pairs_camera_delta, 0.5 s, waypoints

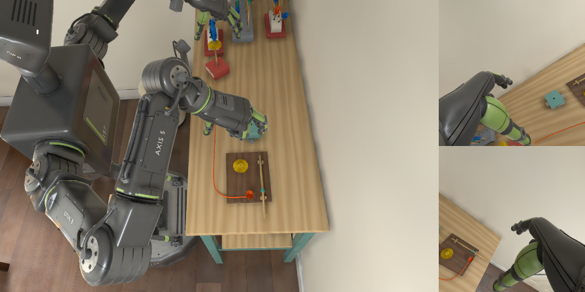R 31 -38 679, 8 48 87, 100 -8 -4, 96, tips 15 -12 123, 24 105 124, 6 106 125, -10 40 66, -21 39 60. L -5 -322 882, 7 49 87, -100 8 4, 96, tips 15 12 123, 24 -105 124, 6 -106 125, -10 -40 66, -21 -39 60. Base. Camera 1056, -8 -48 -87

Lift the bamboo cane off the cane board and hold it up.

R: position x=-1 y=+5 z=-2 rotation rx=+0.2 ry=+0.0 rz=+0.0 thumb thumb_x=+0 thumb_y=+0 thumb_z=+0 index index_x=+0 index_y=+0 index_z=+0 middle middle_x=-1 middle_y=+0 middle_z=+0 ring ring_x=+0 ring_y=+0 ring_z=+0 little little_x=+0 little_y=+0 little_z=+0 | L: position x=-2 y=+4 z=-4 rotation rx=+0.2 ry=+0.1 rz=+0.0 thumb thumb_x=+0 thumb_y=+0 thumb_z=+0 index index_x=+0 index_y=+0 index_z=+0 middle middle_x=+0 middle_y=+0 middle_z=+0 ring ring_x=+0 ring_y=-1 ring_z=+0 little little_x=+1 little_y=+0 little_z=+0 | base forward=+3 left=+22 turn_left=-1.8
